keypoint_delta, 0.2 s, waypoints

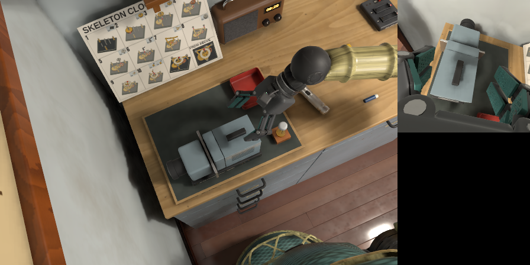R 26 843 335, -66 71 -27, -39 0 92, 94. Camera 1086, -10 93 34, 99 11 0

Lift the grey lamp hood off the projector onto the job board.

R494511497489500525511501474
